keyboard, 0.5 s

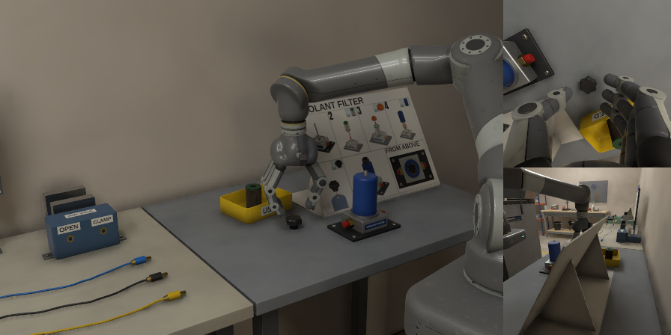R 89 539 1349, 1 100 1, -99 1 -10, 54, tips 0 -39 176, 30 38 178, 0 38 178, -30 38 178. Camera 607, -1 31 95, 100 3 0

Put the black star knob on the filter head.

> a1 f29 w1 x7 thumb 0 5 -1 index 0 -2 1 middle 0 -3 -1 ring 0 -1 1
